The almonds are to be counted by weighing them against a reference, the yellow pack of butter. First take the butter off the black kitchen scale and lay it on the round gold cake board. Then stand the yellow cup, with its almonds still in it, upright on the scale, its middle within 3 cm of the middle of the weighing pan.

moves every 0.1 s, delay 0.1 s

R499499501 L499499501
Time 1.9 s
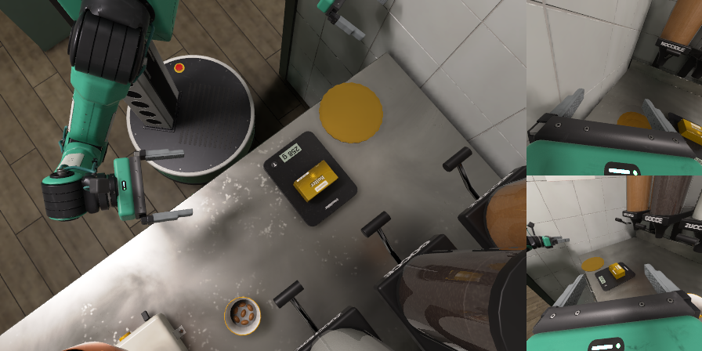C578 R465695284595527516519493402110e384756320 L569717388582523448448493415110e502748496

R503503501
R511509502500498501500
R521517503499497503500
R531525503498495505500
R537530504498493506500
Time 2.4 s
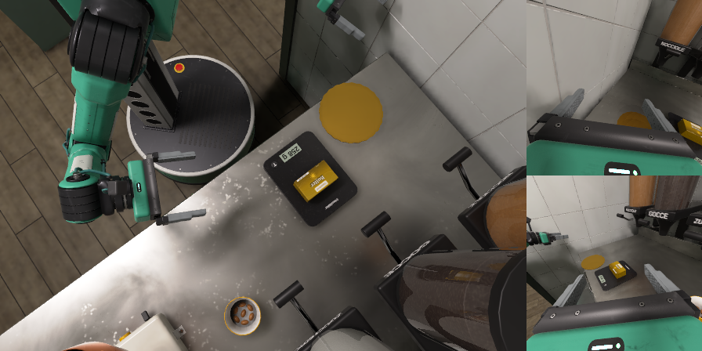C578 R472701284593530519522493403110e386758320 L569717388582523448448493415110e502748496

R540533504498491507500
R540534504498491508500
R540535504497490509500
R540535504497490510500
R540535504497490510500
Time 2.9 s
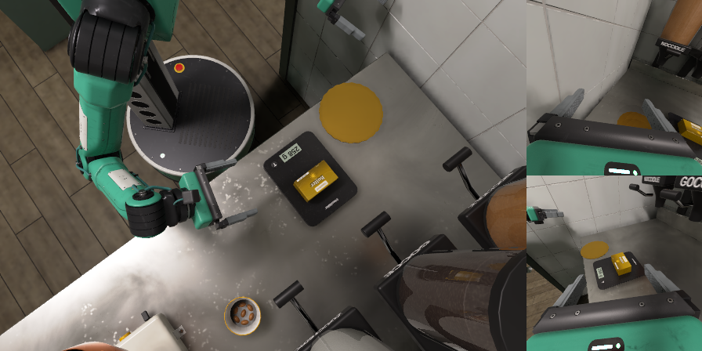C578 R494720286583544534540494409110e394758312 L569717388582523448448493415110e502748496

R540534504497490509500e525497472
R540534503498490509500e528497474
R539533503498491508500e529496477
R537531503498493507500e528497481
R530525503498495505500
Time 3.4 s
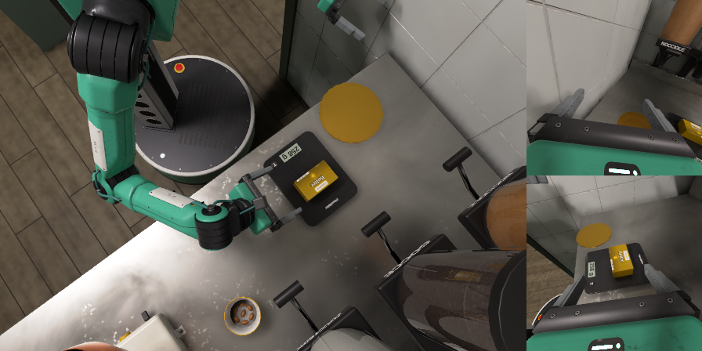C578 R517739288567558546557499418110e407756297 L569717388582523448448493415110e502748496

R521517502
R512509501499499501500
hold
hold
hold
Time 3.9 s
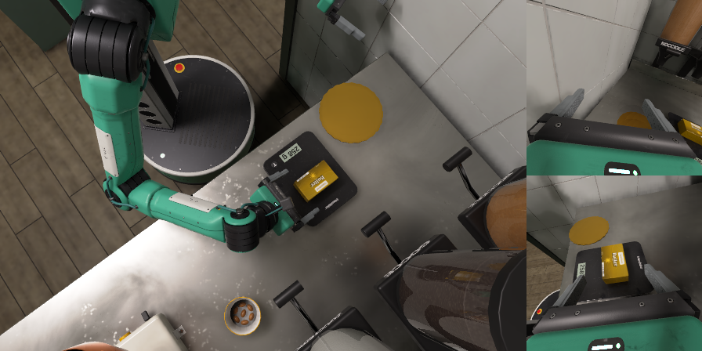C578 R525746288563561548560500420110e414756293 L569717388582523448448493415110e502748496

hold
hold
R499498502
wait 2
R499500502500500500492
R503503504
R508508508500500500492
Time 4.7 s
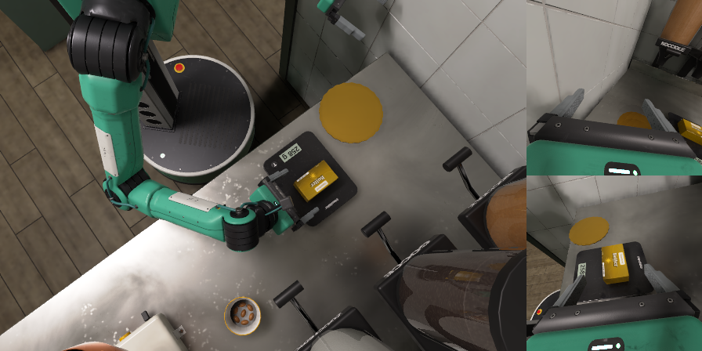C578 R525746289563561548560500420102e414756293 L569717388582523448448493415110e502748496

R514514513
R517518516500500500492
R517518515
R515516513500500500494e511507511
R514514512
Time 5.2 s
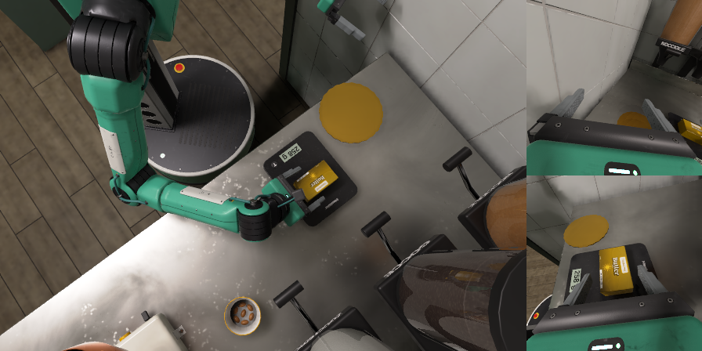C578 R533755295563561548560500420086e418758297 L569717388582523448448493415110e502748496

R513513511
R510511510
R508508508
R504504505
hold
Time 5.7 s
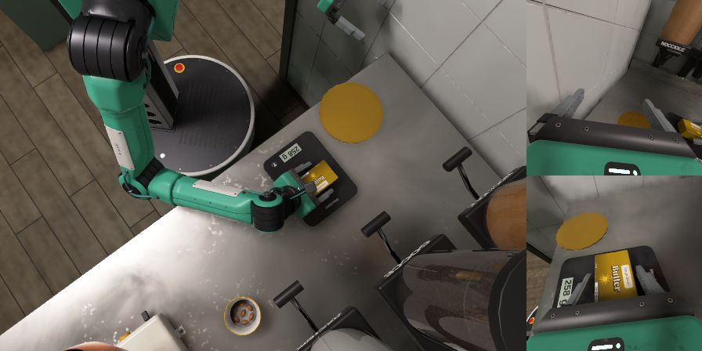C578 R539762300563561548561500421080e422761301 L569717388582523448448493415110e502748496

hold
R499499501500500500492
hold
R499499501500500500492
hold
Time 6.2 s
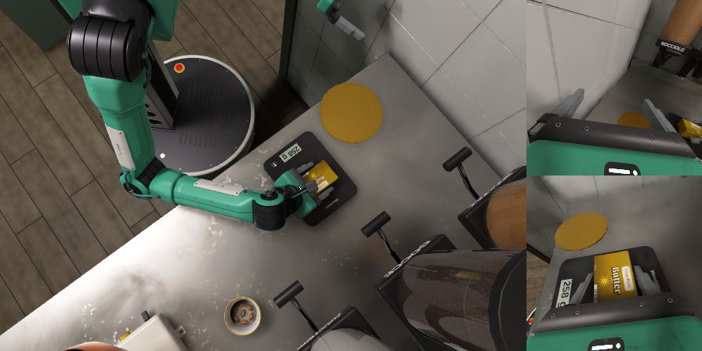C578 R540762300563561548561500420065e423761301 L569717388582523448448493415110e502748496

R499498500500500499492
hold
hold
hold
R500491503500500500492
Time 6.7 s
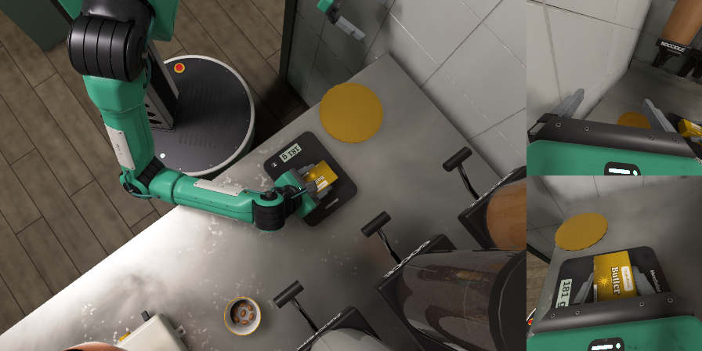C578 R540762300563561548561500420062e422761301 L569717388582523448448493415110e502748496

R502484506
R508482517500501500500e514502503
R514484530500502500500e519506510
R520488539500503500500e521508516
R522495543500504500500e521508521
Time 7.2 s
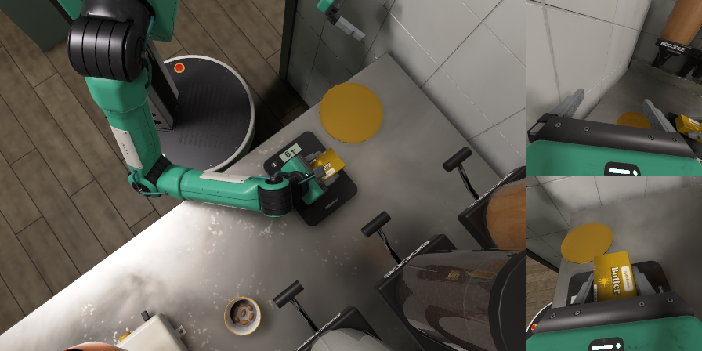C578 R545756309564561547559500419062e427762302 L569717388582523448448493415110e502748496

R522499544500505499500e520509526
R522500544500506499500e520509529
R522500543500505500500e521507530
R522500543500505500500e522506532
R522503543500505500500e519505532
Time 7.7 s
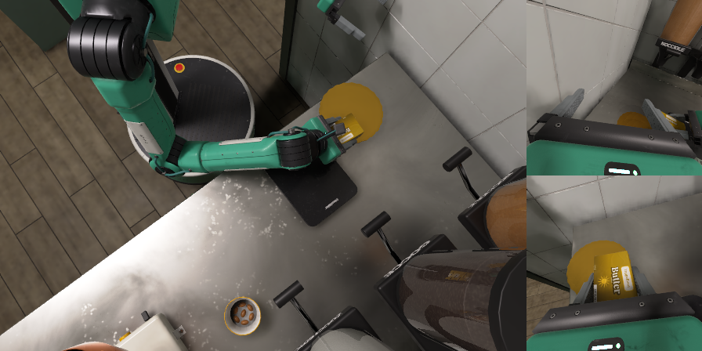C578 R558756333568561541551500414062e438766316 L569717388582523448448493415110e502748496

R521505542500504500500e518504531
R517507535500503500500e513502527
R512510526
R507512515500501499500
R502512506
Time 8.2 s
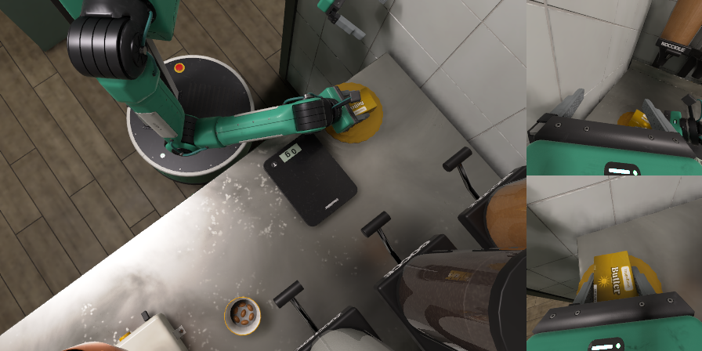C578 R568761351570561537546500411062e446768331 L569717388582523448448493415110e502748496

R499507502
hold
hold
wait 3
R499498499
R499498498
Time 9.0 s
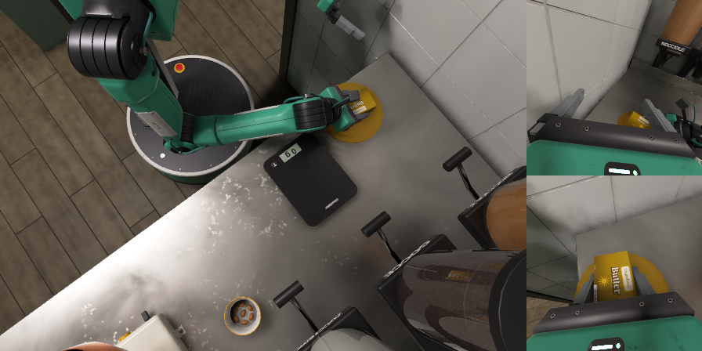C578 R568764352571561536546500411062e445768333 L569717388582523448448493415110e502748496

hold
hold
hold
R498500501
R498502501
R499504500
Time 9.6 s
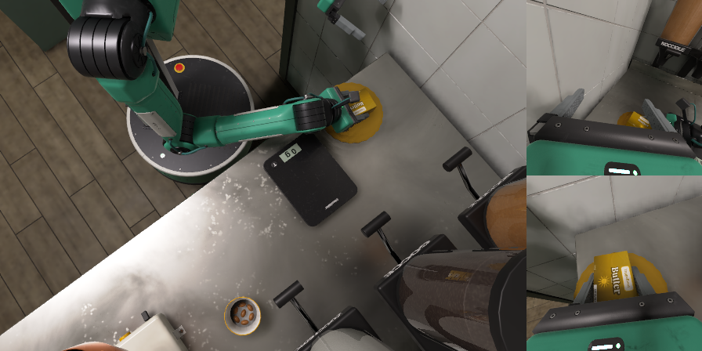C578 R568764352571561536546500411062e445768332 L569717388582523448448493415110e502748496

R499504500
R499504500
R499504500
R499498500
hold
hold
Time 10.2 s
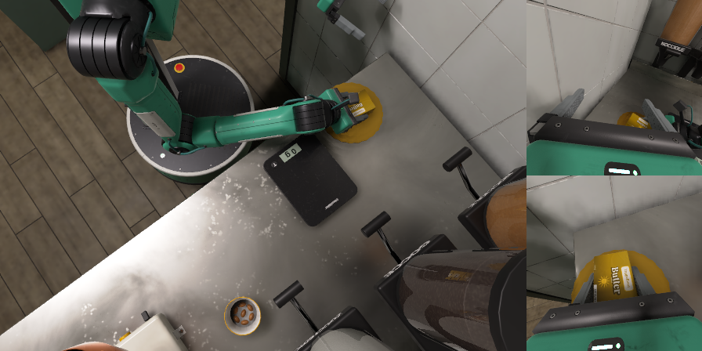C578 R568766352570561536546500411062e444768332 L569717388582523448448493415110e502748496

hold
hold
hold
R499499500500500500540
R499499500500500500540
R499500500500500500538
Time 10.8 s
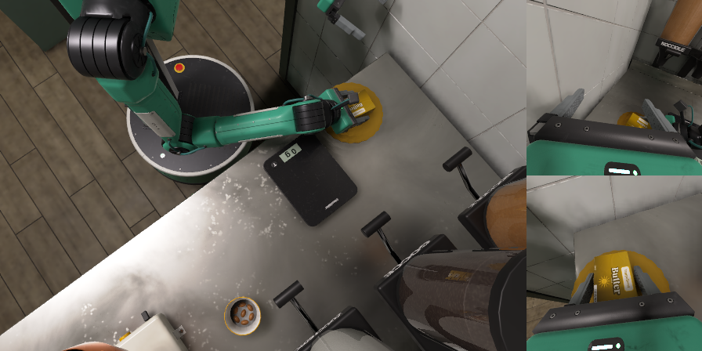C578 R568766352571561536546500411083e444768332 L569717388582523448448493415110e502748496

hold
hold
R499499500
hold
R495496498
R491492496
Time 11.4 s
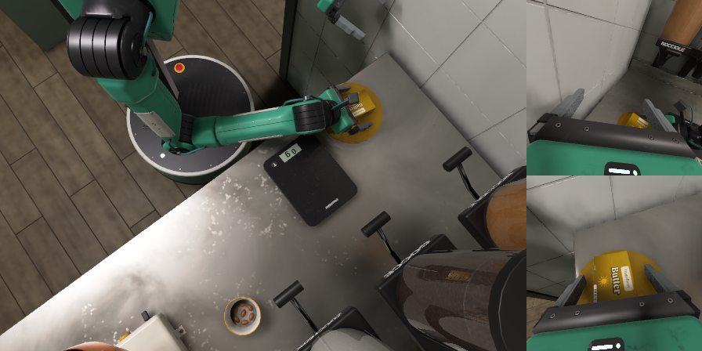C578 R568766352571561536546500411110e444768332 L569717388582523448448493415110e502748496

R484486493
R478481489
R475479487
R476479488
R480484491e493500494
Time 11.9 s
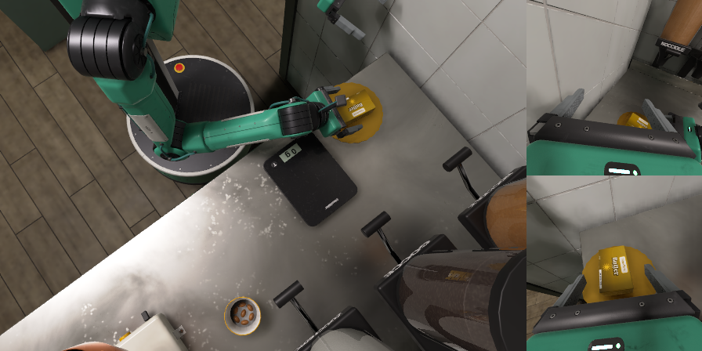C578 R558757347571561536546500411110e439769328 L569717388582523448448493415110e502748496

R486488493e496500497
R492493497
hold
hold
hold
hold
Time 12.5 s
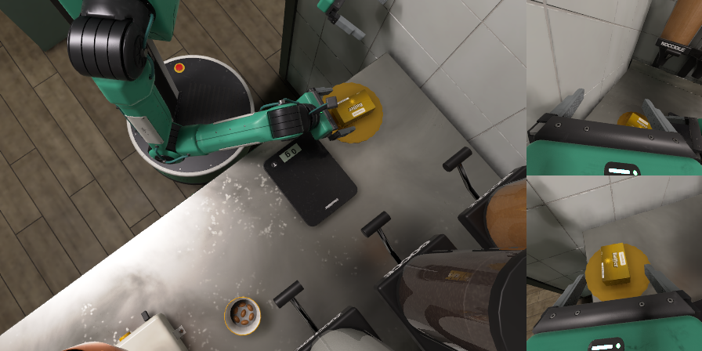C578 R553753344571561536546500411110e436769326 L569717388582523448448493415110e502748496

R494498493500501500500
R488498483500503500500
R481498471500505500500
R476498462500508500500e475498491
R472498457500510500500e470498494
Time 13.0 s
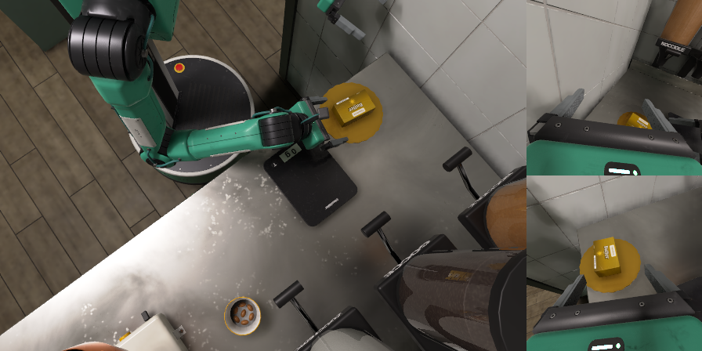C578 R547753335572561532540500409110e431768323 L569717388582523448448493415110e502748496

R471498455500511500500e469497495
R471498453500513500500e470496497
R471498453500514500500e471496500
R471498453500515500500e473496503
R471498453500516500500e475496505
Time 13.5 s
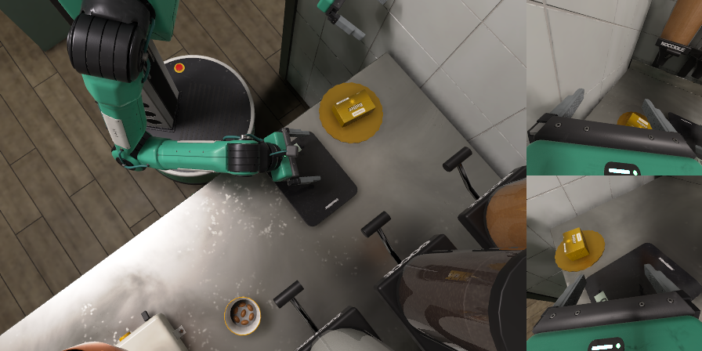C578 R532752310578561515518500402110e414766321 L569717388582523448448493415110e502748496

R470498452499517500500e478497507
R470498452499517500500
R470498452500517500500
R470498452500518500500
R469498452500518500500
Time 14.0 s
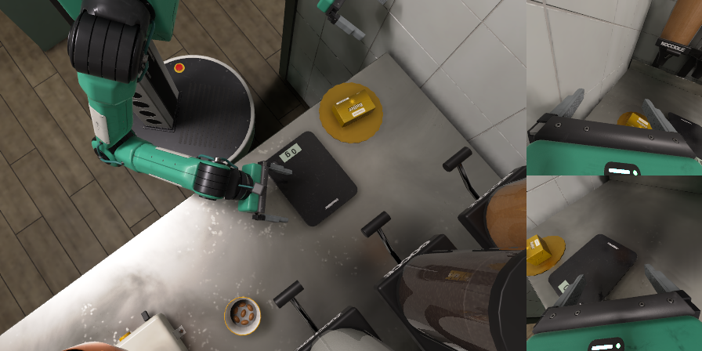C578 R515751283579561490487500401110e401764324 L569717388582523448448493415110e502748496

R469498453500517500500
R469498453499516500500
R469499452499517500500e499500503
R469499453500516500500e501501501
R469498453500515500500
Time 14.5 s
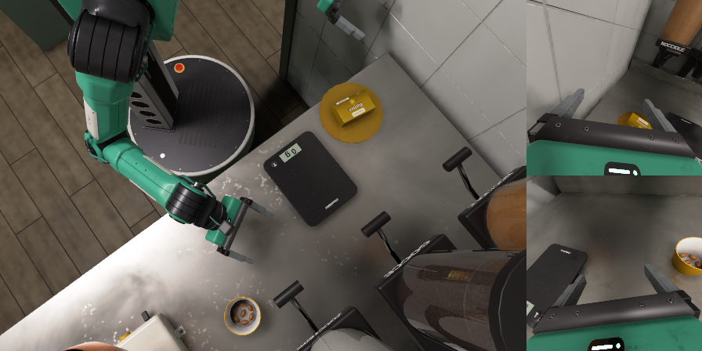C578 R499750257572561466457500410110e396763326 L569717388582523448448493415110e502748496

R468498453500514500500
R469498454500513500500
R470498456499511500500
R473497461499509500500
R479498470500506500500
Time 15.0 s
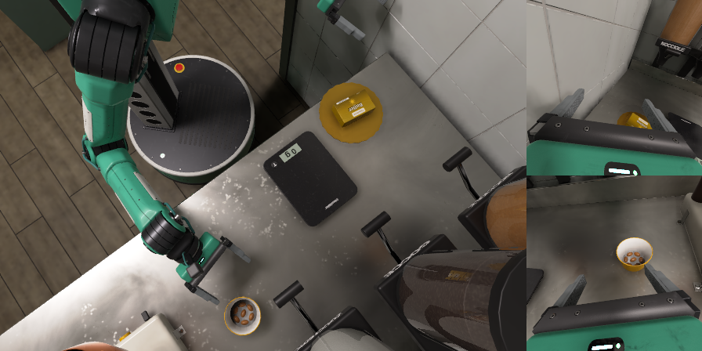C578 R482749232563561451438500421110e395762321 L569717388582523448448493415110e502748496

R486498481500504500500
R493498491
hold
hold
hold
hold
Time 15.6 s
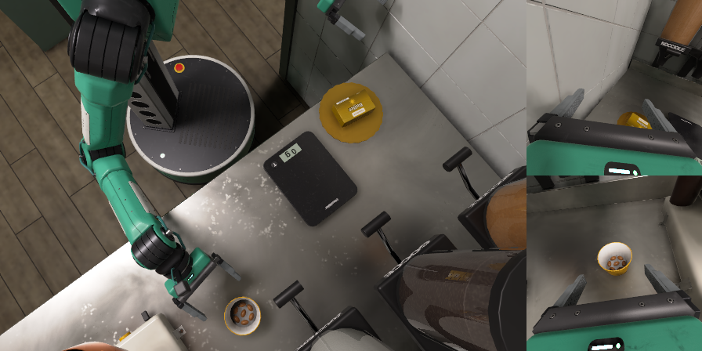C578 R477749224560561448434500425110e394760317 L569717388582523448448493415110e502748496

hold
R499499502
R499499503
hold
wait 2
R504504496500500500496
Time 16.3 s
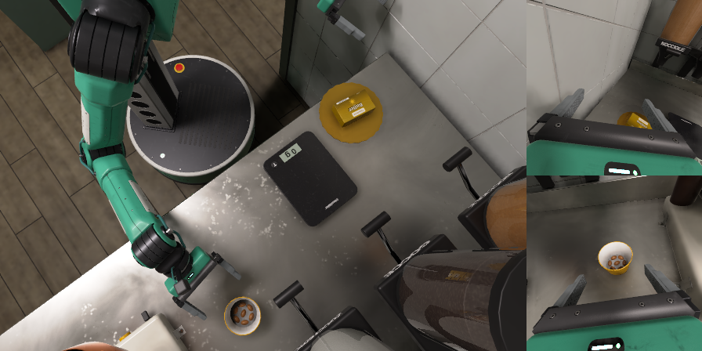C578 R477749225560561448434500425110e394760318 L569717388582523448448493415110e502748496

R509509490
R516514483
R520519479
R520519481
R518517485
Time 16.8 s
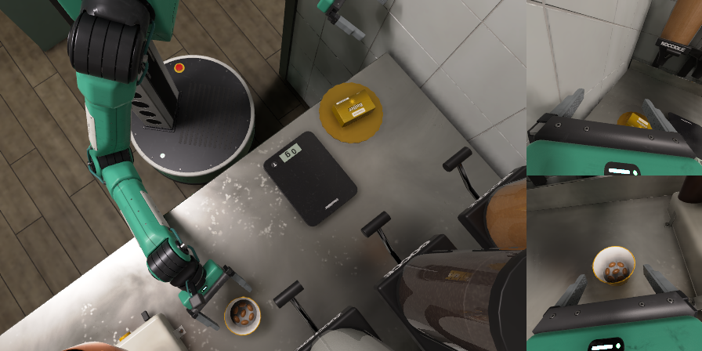C578 R485757217560561448434500425106e400761313 L569717388582523448448493415110e502748496

R515514487
R513513488e516502494
R512511491
R510508493
R504504496
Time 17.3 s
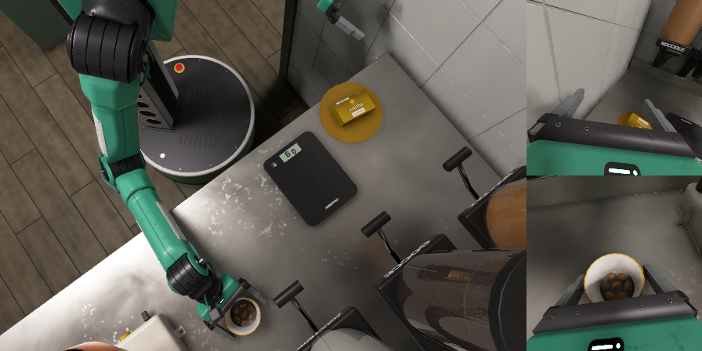C578 R493765210560561448434500425106e408762309 L569717388582523448448493415110e502748496

R500500499
hold
R499498501500500500496
hold
hold
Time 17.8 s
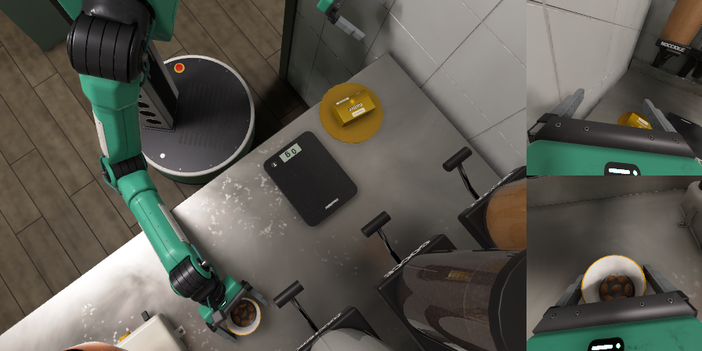C578 R494766209560561448434500425102e409762308 L569717388582523448448493415110e502748496

R499499501499500500496
hold
R499499502500500500496
hold
R500498501500500500496
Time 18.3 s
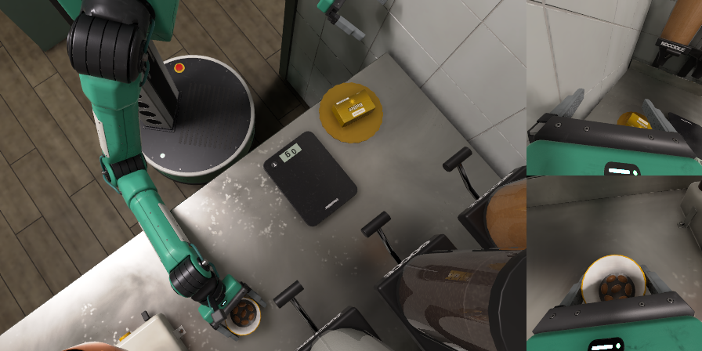C578 R494766209560561448434500425094e409762309 L569717388582523448448493415110e502748496

hold
R499499501500500500496
R499499501
R499499501500500499496
hold
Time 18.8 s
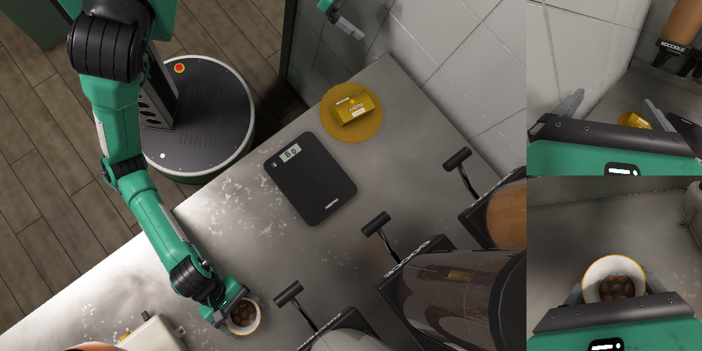C578 R494766209560561448434500425083e409762309 L569717388582523448448493415110e502748496

R499498501500500500496
hold
hold
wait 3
R500491502
R501483504
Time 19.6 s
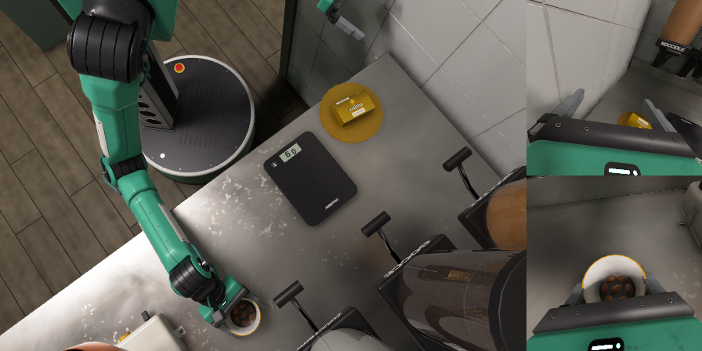C578 R494766209560561448434500425083e409762309 L569717388582523448448493415110e502748496

R506477514500499500500
R512475525500497500500
R519481537500494500500
R524488546500490500500
R526493550500488500500e501504512
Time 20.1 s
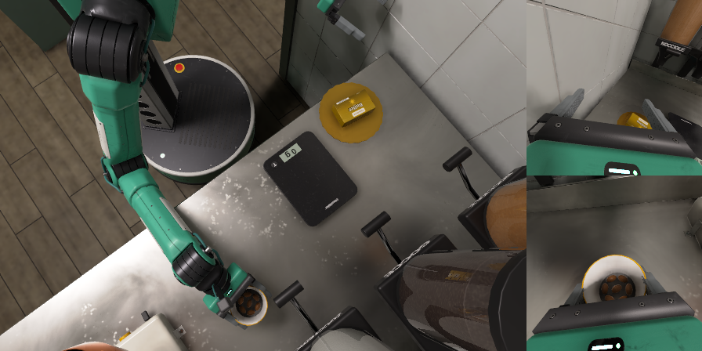C578 R499756219562561451438500422083e410762309 L569717388582523448448493415110e502748496

R526496550500486500500e501504511
R527498551500485500500
R526498551500484499506
R526497551500484499500
R526497551500484500500
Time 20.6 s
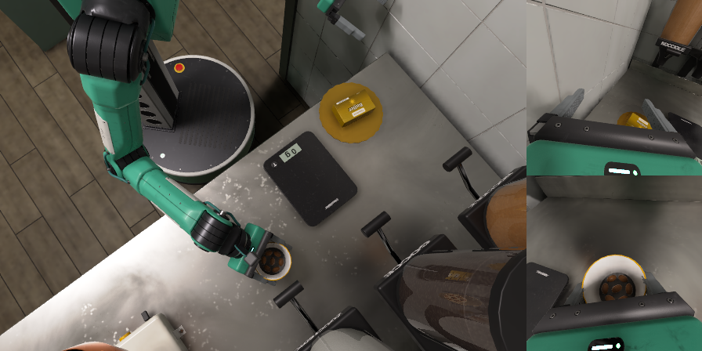C578 R514754246573561468460499408083e409764314 L569717388582523448448493415110e502748496

R526497552500484500500
R525498551500484500500
R525498551500485500500e512503500
R525497550500486500500e516504502
R525499549501488500500e517504504
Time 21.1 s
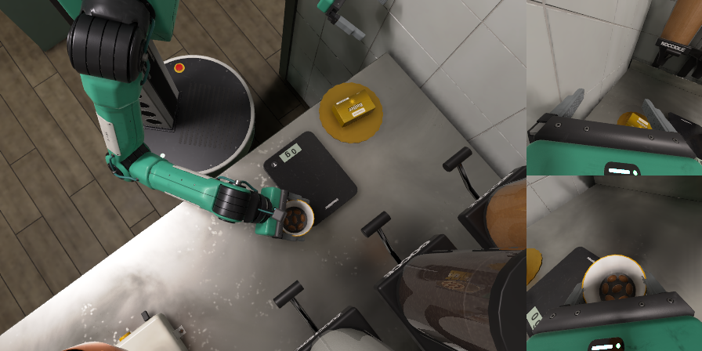C578 R529753274579561490488499401083e412764314 L569717388582523448448493415110e502748496

R523501547501490500500e517504507
R519505539500494500500
R514507529
R508511517
R503512508
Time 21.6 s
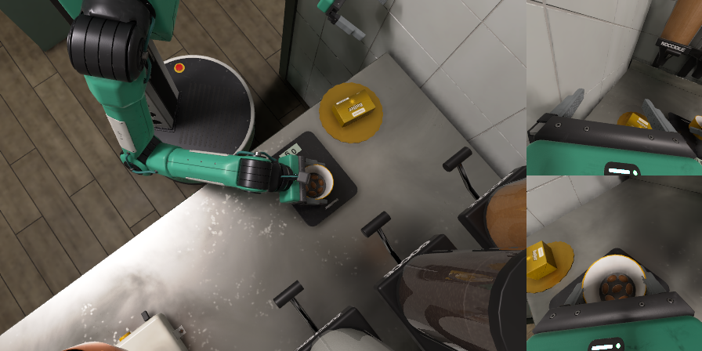C578 R541756296579561501502499400083e420767319 L569717388582523448448493415110e502748496

R500507503
hold
hold
R499499500
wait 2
R499499499
hold
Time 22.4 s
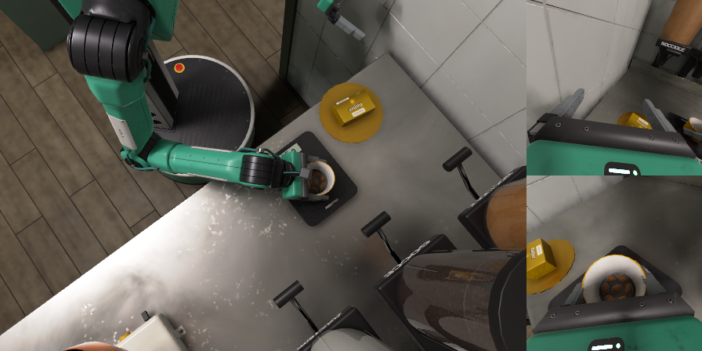C578 R542759298579561501502500400083e419767321 L569717388582523448448493415110e502748496

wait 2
R499500501
R499502501
R499504501
R499505500
R499505500
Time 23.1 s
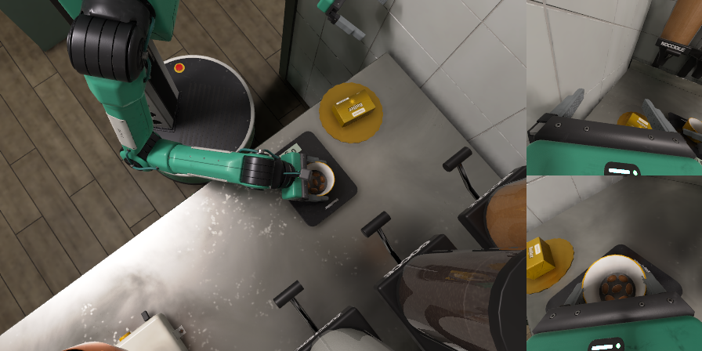C578 R542760297579561501502500400083e419767321 L569717388582523448448493415110e502748496

R499505500
R499499500
hold
hold
R499499501
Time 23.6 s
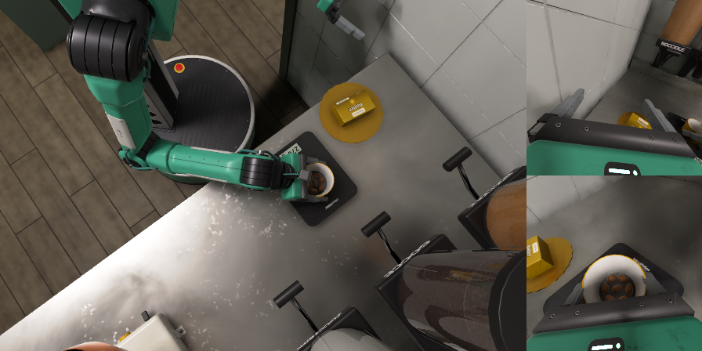C578 R542762297579561501502500400083e418767321 L569717388582523448448493415110e502748496

hold
hold
R499499501500500500527
hold
hold
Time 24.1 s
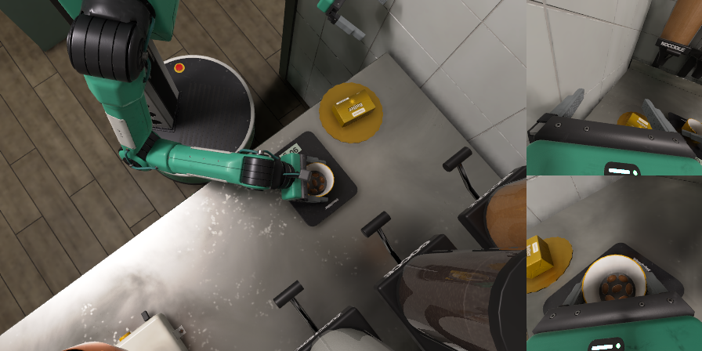C578 R542762297579561501502500400097e418767321 L569717388582523448448493415110e502748496

hold
hold
R497495500
R494489500
R488480500
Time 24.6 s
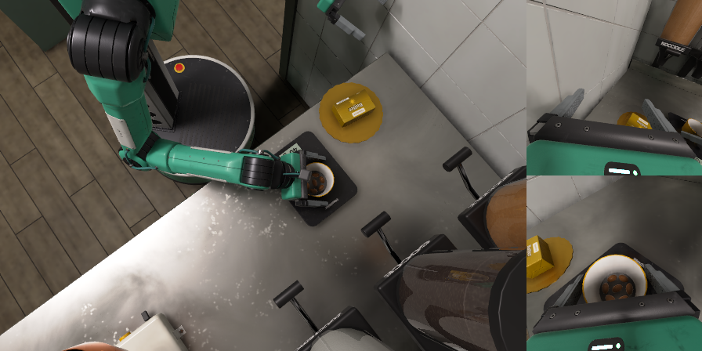C578 R542761297579561501502500400110e418767321 L569717388582523448448493415110e502748496

R483472500500499499500
R479466500
R477463500500500500500
R478464500
R480468500e504497488
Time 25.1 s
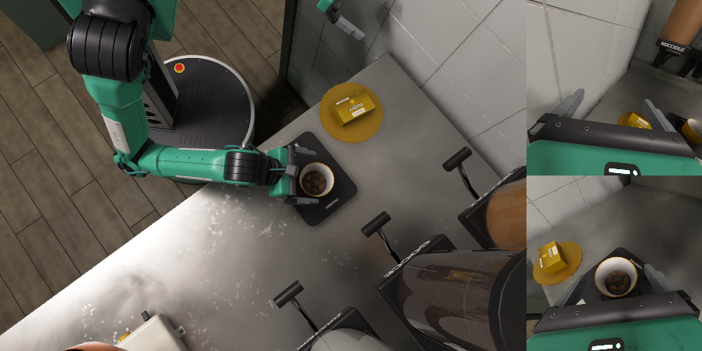C578 R533746297580561502502500400110e415765316 L569717388582523448448493415110e502748496

R485475500e505498491
R490482501
R494490501
R497496500
hold
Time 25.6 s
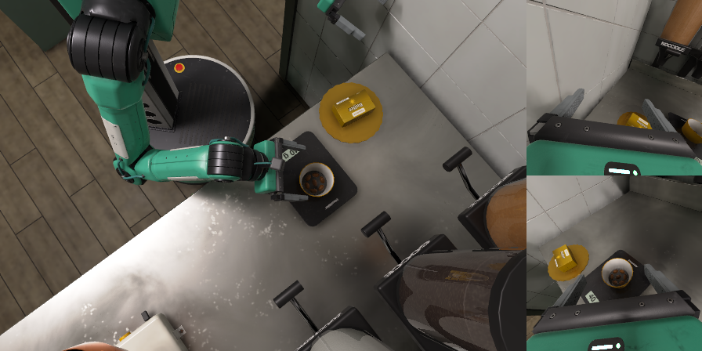C578 R526734297579561502502500400110e416764311 L569717388582523448448493415110e502748496

hold
hold
R499499501
hold
R499499502
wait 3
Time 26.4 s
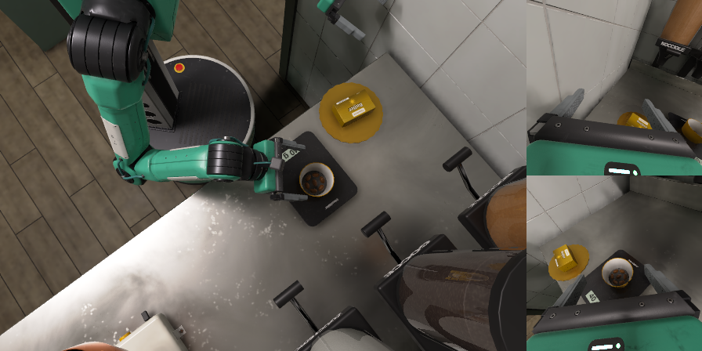C578 R526734297579561502502500400110e416764311 L569717388582523448448493415110e502748496

hold
hold
hold
hold
hold
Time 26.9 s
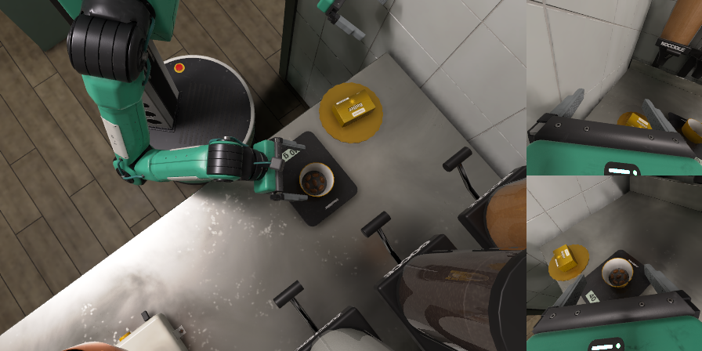C578 R526734297579561502502500400110e416764311 L569717388582523448448493415110e502748496

done
